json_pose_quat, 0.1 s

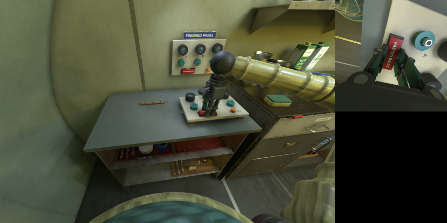R 547 -282 73, -1 0 -100, 100 0 -1, 27. Base. Head -8 40. Camera 134 -13 437, 76 -11 -64, -14 -99 0
{"arm": {"position": [0.547, -0.282, 0.073], "rotation": [0.000, -0.706, -0.708, 0.004], "gripper": 0.027}, "base": [0.000, 0.000, 0.000], "head": [-0.138, 0.700]}

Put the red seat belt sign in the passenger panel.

{"arm": {"position": [0.547, -0.280, 0.073], "rotation": [0.000, -0.705, -0.709, 0.002], "gripper": 0.022}}
